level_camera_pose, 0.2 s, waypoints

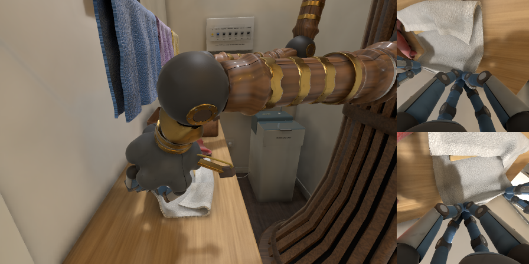R -107 252 552, -43 78 -45, -48 -62 -62, 0, tips 0 -8 179, 11 1 182, -1 9 182, -15 6 180. L -105 263 370, -34 80 49, 50 60 -62, 0, tips 0 8 179, 11 0 182, -2 -6 182, -16 -6 179. Base. Camera 1202, -1 36 93, 100 3 0
R473563388457578455452438438000t500500500i500500500m500500500r500500500 L474566342466580549550560438000t500500500i500500500m500500500r500500500 B500500500

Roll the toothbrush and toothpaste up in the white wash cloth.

R479559388459581459449442437000t500513493i474499484m501476485r522494487 L479563342467582546552557436000t500488493i476500484m502523486r519506489
